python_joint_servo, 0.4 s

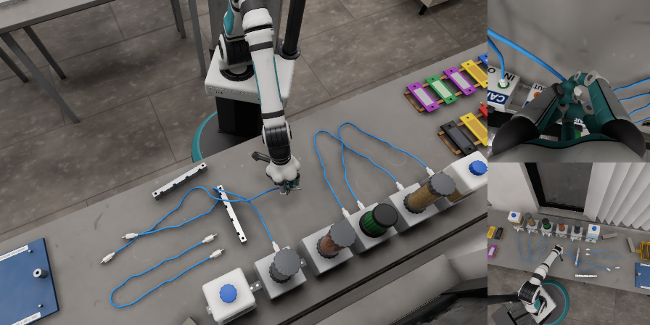R joints -27 12 118 15 33 -91, 511 266 77, 21 26 -94, -31 93 19, 23, tips 0 25 106, 9 0 143, -15 -19 78, 4 -8 125, -9 0 142. Torso joints 592. Base. Camera 930 208 1097, -42 -9 -90, -21 98 0
arm.servo_j([-0.466, 0.205, 2.068, 0.257, 0.568, -1.592])
arm.gripper.move(0.023)
arm.move_thumb(0.000, 0.025, 0.106)
arm.move_index(0.009, 0.000, 0.143)
arm.move_middle(-0.015, -0.019, 0.078)
arm.move_ring(0.004, -0.008, 0.125)
arm.move_little(-0.009, 0.000, 0.142)
torso.move(0.592)
base.move(0.000, 0.000, 0.000)

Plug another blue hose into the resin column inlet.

arm.servo_j([-0.488, 0.142, 2.160, 0.518, 0.631, -1.559])
arm.gripper.move(0.030)
arm.move_thumb(0.000, 0.028, 0.100)
arm.move_index(-0.011, 0.002, 0.128)
arm.move_middle(-0.013, -0.017, 0.093)
arm.move_ring(0.012, -0.016, 0.110)
arm.move_little(0.012, 0.002, 0.128)
